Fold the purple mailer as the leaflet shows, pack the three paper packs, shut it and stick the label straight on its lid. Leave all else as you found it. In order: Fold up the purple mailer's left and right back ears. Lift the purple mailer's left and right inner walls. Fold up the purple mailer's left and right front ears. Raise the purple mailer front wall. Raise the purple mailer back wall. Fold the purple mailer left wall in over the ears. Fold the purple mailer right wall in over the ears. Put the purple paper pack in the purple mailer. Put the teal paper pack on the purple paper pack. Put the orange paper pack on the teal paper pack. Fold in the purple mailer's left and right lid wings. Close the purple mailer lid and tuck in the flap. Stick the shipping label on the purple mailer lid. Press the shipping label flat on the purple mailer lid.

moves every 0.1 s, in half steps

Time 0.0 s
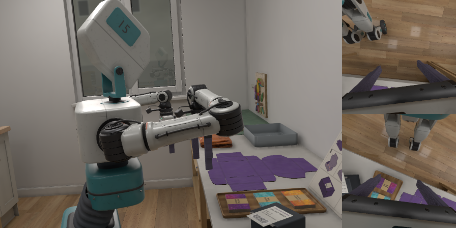C510 R522603541500600500474500596128e536546468 L487614639500600500473500596128e416558661

hold
B499500504
B495500515
B490500529
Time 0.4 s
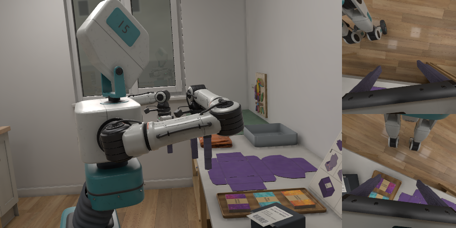C510 R520603543500600500471500596128e536546470 L483615640500600500471500596128e413558660

L496500501 B485499543
R498498501 B481499555
B478499564
R500500502 L498500501 B476499569
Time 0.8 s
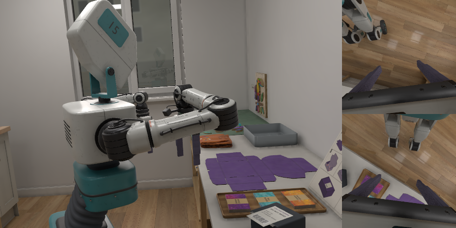C510 R507602556500600500454500589128e535546484 L453615644500600500454500589128e384558653

B475498572
B475498572
B477498568
R500500500 B479499561
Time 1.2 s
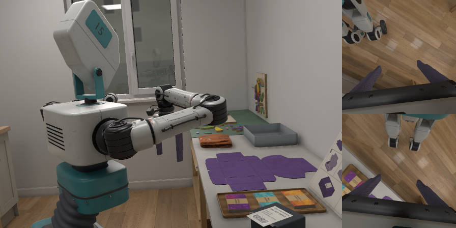C510 R490602566500600500438500579128e531546504 L420614643500600500438500579128e346558636

B482499552
B486500540
L502498499 B491500526
R502500499 L504500501 B497500512
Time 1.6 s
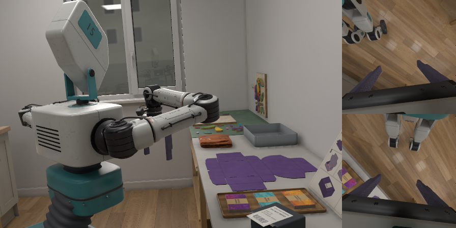C510 R478602572500600500428500570128e526546515 L398614638500600500428500570128e326558622

L506500501 B504500507
B513500514
B524500526
L498502501 B534501539
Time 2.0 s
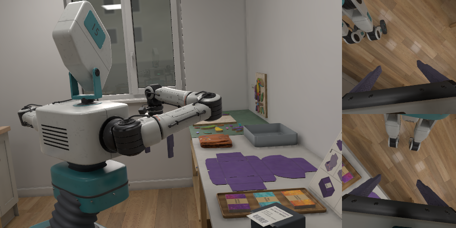C510 R479602580500600500425500566128e530546524 L396614643500600500425500566128e326558622

B543502550
R500502502 L498502501 B550503559
B556503565
B561504570
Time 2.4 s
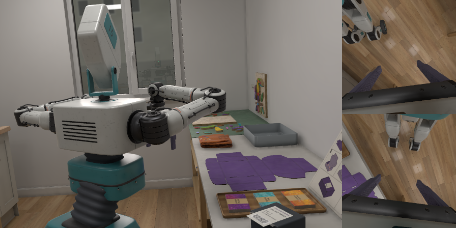C510 R480602610500600500414500551128e539546561 L386614656500600500414500551128e321558622

R500500502 B564505574
B565505576
B565504575
B562504572
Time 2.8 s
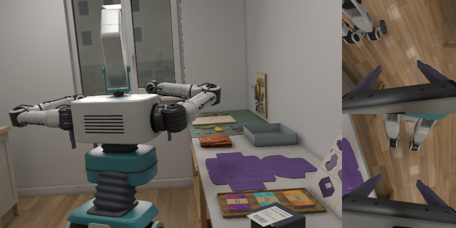C510 R473603642500600500405500532128e541546612 L373614668500600500405500532128e315558622

B558504568
B552504561
B545502552
B537501542
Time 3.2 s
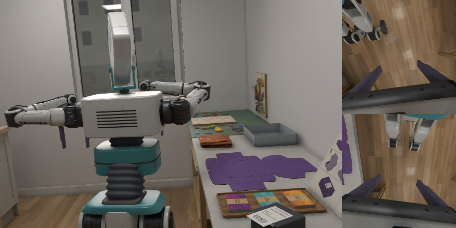C510 R461603673500600500401500512128e534546654 L357615678500600500401500512128e310558620

B527501532
B517501520
L500498498
R503498497 L502498500 B501500497
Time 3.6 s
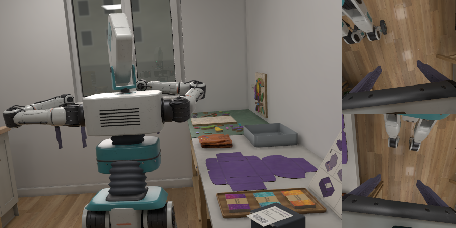C510 R456603680500600500400500507128e530546668 L353615679500600500400500507128e308558620

B500500488
B502499480
B504499471
R502502500 L504500501 B506500464
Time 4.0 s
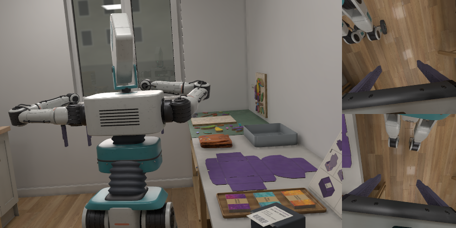C510 R462602679500600500401500513128e535546663 L358614685500600500401500513128e311558628

B507500457
B507500450
R502500500 B507500443
B508500437
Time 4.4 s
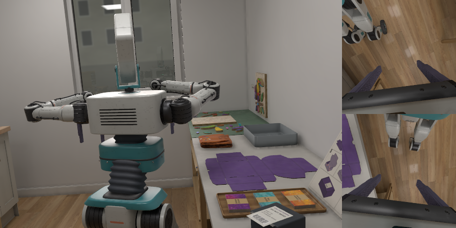C510 R479603678500600500405500530128e546546652 L378614702500600500405500530128e319558651

B509499432
L501500502 B509499428
B510499425
B510499422
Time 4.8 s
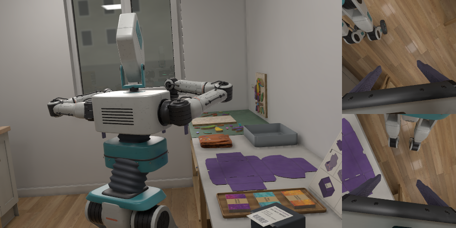C510 R499603672500600500414500551128e558546632 L406614718500600500414500551128e337558681

B510499420
R500500498 B510500418
B511500418
B511499419
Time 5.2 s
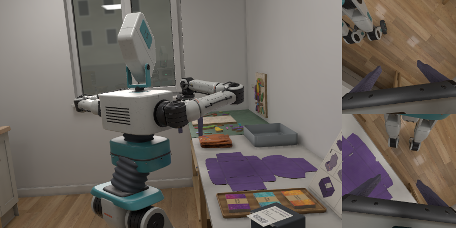C510 R519603660500600500429500570128e567546607 L441614728500600500429500570128e364558709

B510499421
B510499423
B510499426
B509499430
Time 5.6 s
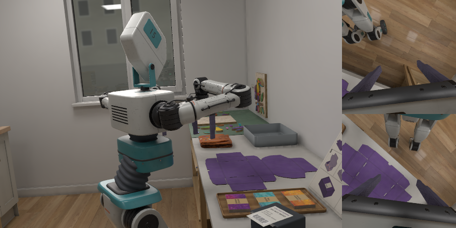C510 R535603645500600500447500585128e569546581 L474614729500600500447500585128e396558729

B508500435
B507500440
B507500446
L498500500 B506500452
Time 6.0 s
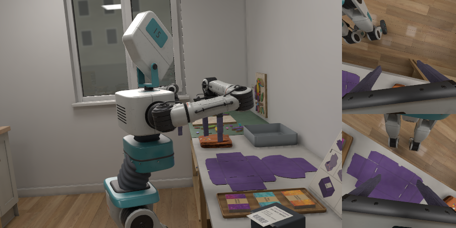C510 R543603633500600500462500592128e566546562 L497614725500600500462500592128e424558739

B506500460
R500500502 B504500467
B503500475
B502500483
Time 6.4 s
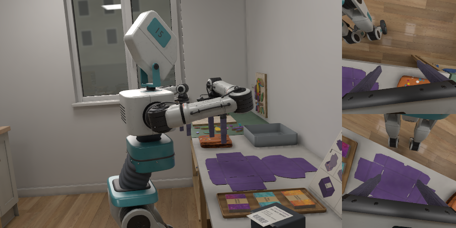C510 R548603623500600500472500596128e563546551 L512614721500600500472500596128e440558742

L498500501 B501500492
R500500502
hold
hold
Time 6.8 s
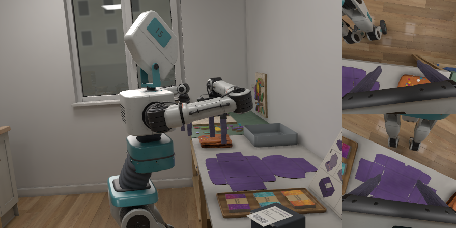C510 R548603623500600500473500596128e562546550 L513614721500600500473500596128e442558742

hold
hold
R498500501501502502500
R491502504503504505500
R483506508504510509500e500502500
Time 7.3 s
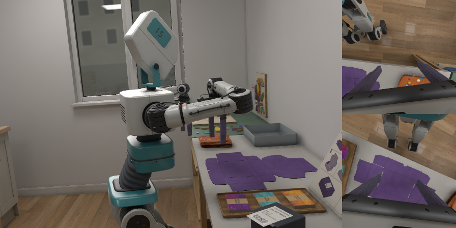C510 R547603624497600501475498597128e562547550 L513614720500600500473500596128e442558742

R474508514505516514500e500496494
R466506518507520520500e500500492
R459506523510526525500e501504490
R451504529511532532500e501506488
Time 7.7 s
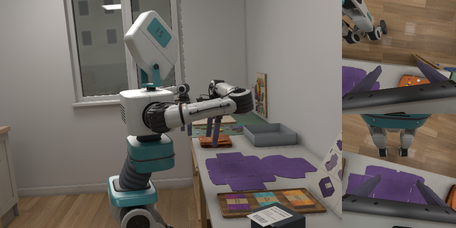C510 R539604628482598509494489599128e562547548 L513614720500600500473500596128e442558742

R444498533509538537500e501508488
R443490539510544542500e501510488
R445482548509550548500e501508482
R447474553505558555500e500508484
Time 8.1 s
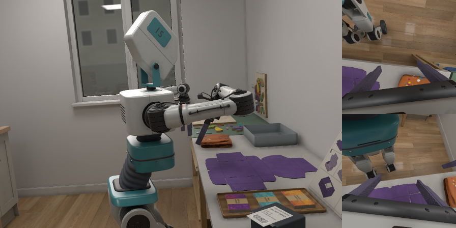C510 R526602638457586526533488594128e562548546 L513615720500600500473500596128e442558742

R454462560503564561500e500512484
R466452568500570566500e500510477
R486444571496574573500e499510479
R512436575494578581500e499512473
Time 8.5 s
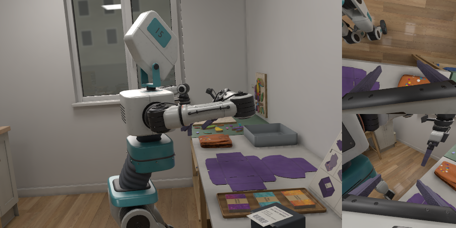C510 R521590653440559554576520562128e562550542 L513614721500600500473500596128e442558742

R538436578490582586500e498510475
R570442575487586592500e498510477
R603450567486588597500e497516470
R629462553484590603500e497516472
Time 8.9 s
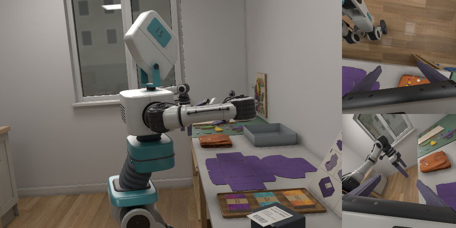C510 R539579668457527586562578507128e562552536 L513614721500600500473500596128e442558742

R637472539484588612500e496512474
R620476524486578618500e496504483
R596482514489568623500e497500487
R581494504489564623500
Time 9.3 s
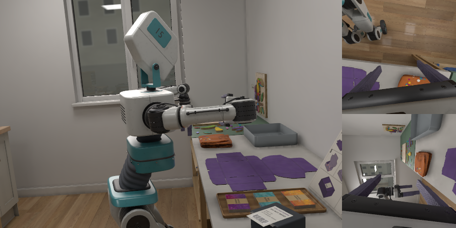C510 R564574673493515599472595484128e561553533 L513614721500600500473500596128e442558742

R567510494489560623500
R542522490492554620500e499498496
R508524492493546616500
R484526490490542611500
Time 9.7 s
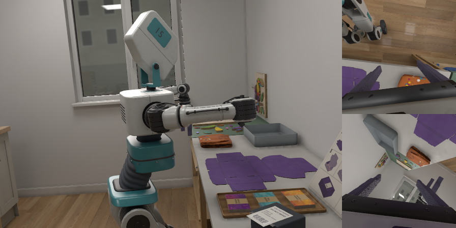C510 R571578671513523596410543502128e561552532 L513614720500600500473500596128e442558742

R498542475487548602500e499484504
R564566442478562579500e497490489
R635586400466570551500e494494482
R658594367459568533500e493502471
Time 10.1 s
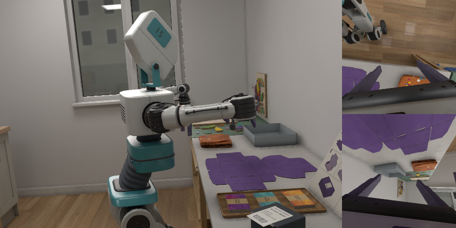C510 R588594655536554576414489549128e560550530 L513614721500600500473500596128e442558742

R638592347456560528500e492502473
R601588338457554530500e492506473
R568576338459548533500e491504471
R539566345463540534500e493502480
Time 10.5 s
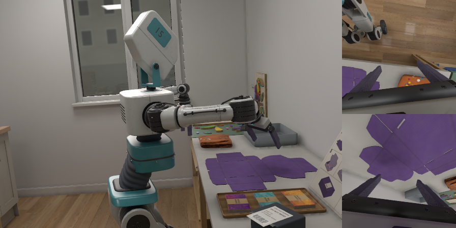C510 R608612620541582538442491581128e558551523 L513615720500600500473500596128e442558742

R516556357466534535500e491502477
R496544371468530535500e494502484
R483534386473524534500
R477524403478520531500
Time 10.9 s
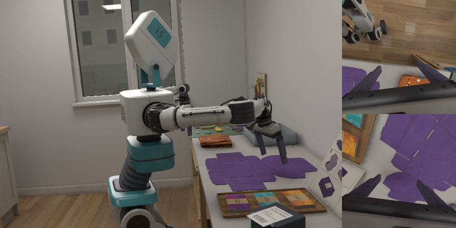C510 R607621596525596515461496592128e556551518 L513614721500600500473500596128e442558742

R471516418482516529500
R472510433487512526500
R475506446490510522500
R477504459491506518500
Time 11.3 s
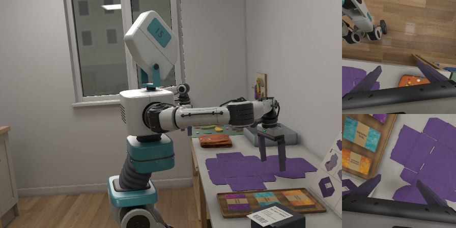C510 R600623580507600504471499596128e555552515 L513614720500600500473500596128e442558742

R482500473493504513500
R490500483496504507500
R496500493499502504500
hold
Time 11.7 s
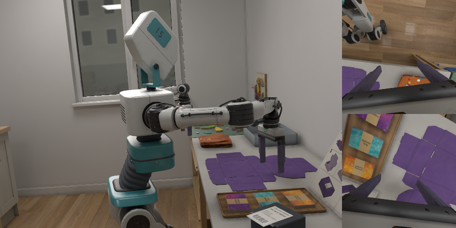C510 R598623576500600500473500596128e555552514 L513614721500600500473500596128e442558742

hold
hold
hold
L502500499
L513504491498500500500
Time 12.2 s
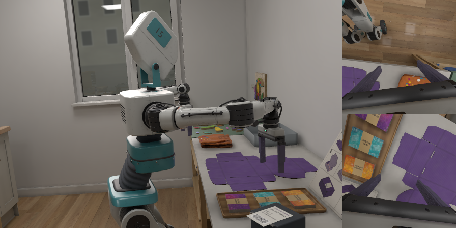C510 R598623576500600500473500596128e555552514 L513615720500600500473500596128e442558742

L528508478496500499500
L543512461494500499500
L557514446494500499500e567502505
L568516435494502499500e582496500
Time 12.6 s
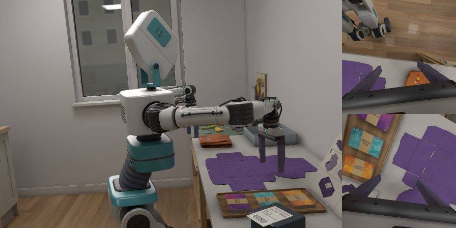C510 R598623576500600500473500596128e555552514 L524617711501600496473504596128e452559743

L572516428494502499500e594492495
Re500506500 L572518421496500501500e598488488
Re500504500 L567514422500500500500e598482480
L560512427502500500500e591478474
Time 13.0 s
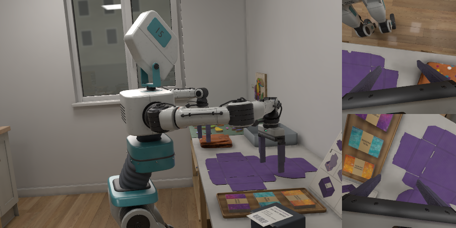C510 R598623576500600500473500596128e555552514 L539621694500600495474505596128e474557740

L550512434504500499500e582478469
L541512442506500500500e572476467
L532508456506500500500e557476469
L524504471505498497500e536482478
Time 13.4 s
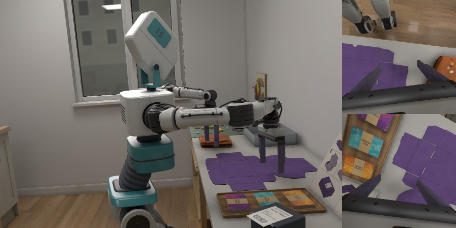C510 R598623576500600500473500596128e555552514 L547623682499600499473500596128e490551733

L513502483e517490490
hold
hold
L500502500
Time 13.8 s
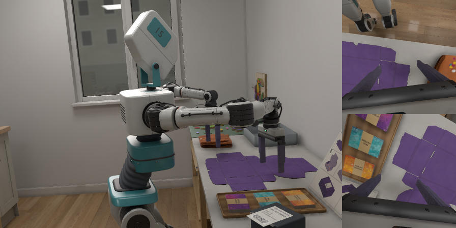C510 R598623576500600500473500596128e555552514 L548623681500600500473500596128e493550732

hold
R500500500500500500460 L500500502500500500460
R495506505498500500460 L493506504502502500460
R489514510498500500460 L483514508502502500460
R490520508 L486520507500500502460
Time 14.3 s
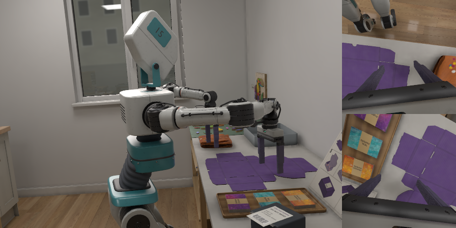C510 R597625577500600499473501596125e555552515 L547625682500600501473499596094e492551732

R495522503500500500460 L493522502500500502460
R500524500500500500460 L500524500500500500460
R500526500500500500460 L500524498500500500460
R500526500500500500460 L500526500500500500460
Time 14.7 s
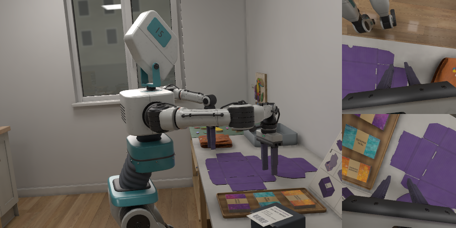C510 R596630577500600499473501596049e555555515 L546630682499600500473500596028e492553732

R500526500500500500460 L500528500500500500472
R500528500500500500471 L500528500
R500528500 L500528500
R500528500 L500528500
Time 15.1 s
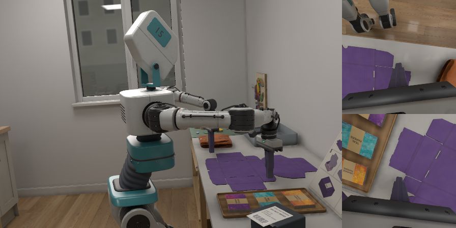C510 R596636577500600499473501596000e555557516 L546636682499600500473499596000e492556732

R500528500 L500528500
R500528500 L500528500
R500528500 L502526500
R500518500 L500518500e502498500
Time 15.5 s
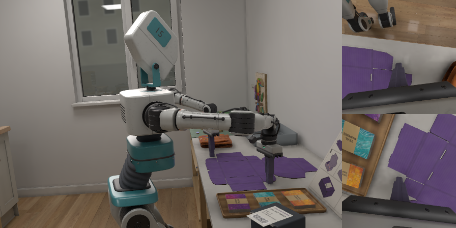C510 R596642577500600499473501596000e556560516 L546642682499600500473500596000e493559732

Le500494500
L500506500500500500500
hold
hold
R495504505 L506504493
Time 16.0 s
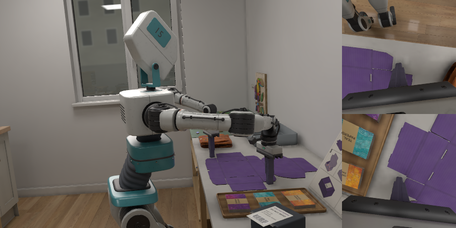C510 R596642577500600499473501596000e556561516 L546642682500600500473500596000e493558732

R491502510e501490502 L512502486
R501502521e508492517 L510502484
R520502528 L502502492
R543502542 L492502498
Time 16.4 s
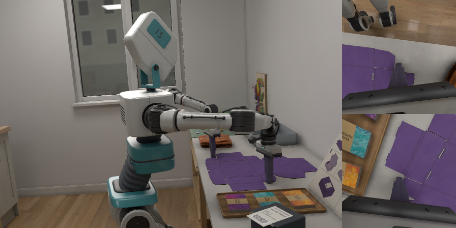C510 R596642580500600499473501596000e557560519 L547642680500600501473499596000e495559731

R559502552 L486502498
R564502557 L482502498
R563502559 L484502496
R553502551 L488502497
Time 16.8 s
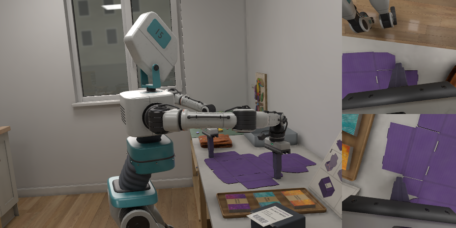C510 R608642590500600499473501596000e562562537 L545642680500600500473500596000e493559732

R538502537 L490502499
R525500515 L490502506
R516500496 L495498513
R515492491 L515476520
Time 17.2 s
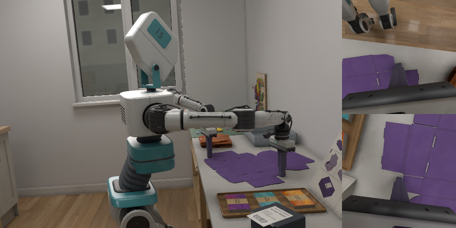C510 R616642596500600499473501596000e563563544 L542642681500600500473500596000e491559733

R516486496 L544452523e510474494
R510488501 L572460525e529478483
L594486528e547496471
L602502528e555506462
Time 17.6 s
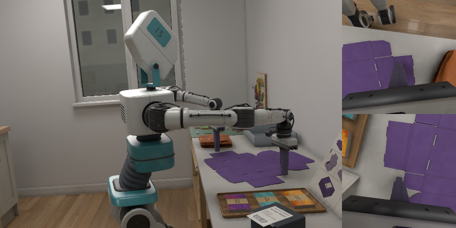C510 R618640595500600499473501596000e563562546 L557635686499600500473500596000e497556729

L604500529e556506457
L602500528e558504449
L602502528
L593516526
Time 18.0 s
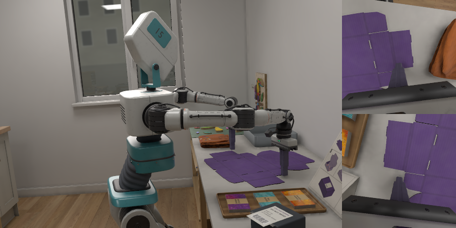C510 R618641595500600499473501596000e563562545 L576636692499600500473500596000e510557718

L575534521
R500500500 L547528512
L517512504
hold
